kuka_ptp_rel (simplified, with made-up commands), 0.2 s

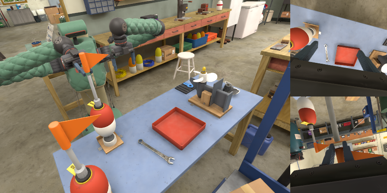R joints 108 32 -81 103 -125 66 -120, 870 26 486, 85 32 -41, -35 94 1, 23. L joints 125 46 -99 99 -64 102 -112, 732 233 412, 0 0 -100, -25 97 0, 110. Torso joints 454. Base. Camera 1565 40 776, -77 27 -57, 39 92 -9

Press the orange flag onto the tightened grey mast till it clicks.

R: PTP_REL {A1 -0.04, A2 0.02, A3 -0.10, A4 0.03, A5 -0.17, A6 -0.01, A7 -0.12}
R: GRIP(16.7)
L: PTP_REL {A1 0.00, A2 -0.03, A3 0.01, A4 -0.06, A5 0.00, A6 0.02, A7 -0.02}
